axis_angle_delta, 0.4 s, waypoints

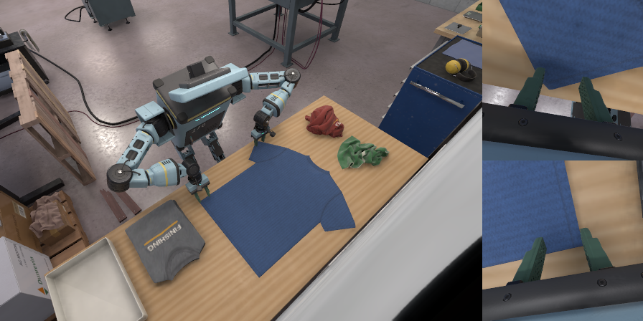R 396 -242 56, 33 -2 -94, -4 -100 1, 48. L 294 249 46, -5 0 -100, 0 -100 0, 48. Base. Camera 1030 -462 1207, -48 36 -80, 64 77 -3

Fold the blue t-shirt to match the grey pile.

right position: -0.3 0.8 -3.6; rotation: 0.21 -0.41 0.89 1.8
left position: -0.4 0.0 -3.1; rotation: -0.16 0.45 -0.88 0.6
base: 0.0 0.0 0.0
